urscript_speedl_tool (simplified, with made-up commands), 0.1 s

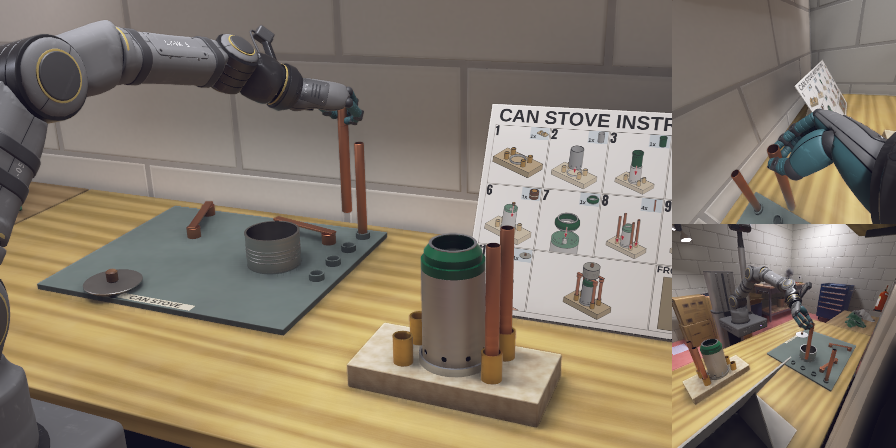R -6 319 1278, 24 60 76, 95 3 -32, 10, tips 12 25 104, 17 48 105, 3 47 105. Base. Camera 573, -2 36 93, 100 5 0

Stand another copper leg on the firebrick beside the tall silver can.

speedl(in_tool([-0.073, 0.057, -0.210, 0.28, -0.08, -0.25]), a=5)
rq_move(255)
set_thumb([0.000, 0.000, 0.000])
set_index([0.000, 0.000, 0.000])
set_middle([0.000, 0.000, 0.000])
set_base([0.000, 0.000, 0.00])
